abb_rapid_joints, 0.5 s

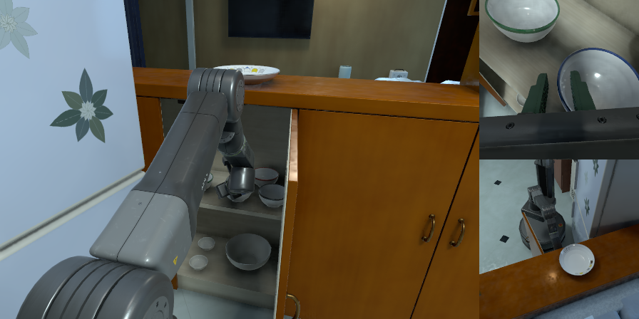R joints -46 75 53 85 27 -121, 529 617 60, 15 80 -58, 98 -3 21, 28. Torso joints 232. Camera 72 -262 634, 46 78 -41, 86 -50 1
MoveAbsJ [-45.6,75.0,52.7,85.2,27.3,-120.9], vmax, fine, tool0;
g_MoveTo 27.8;
Set_torso [231.9];

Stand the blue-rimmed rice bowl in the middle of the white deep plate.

MoveAbsJ [-45.7,75.0,52.8,85.1,27.2,-120.8], vmax, fine, tool0;
g_MoveTo 0.0;
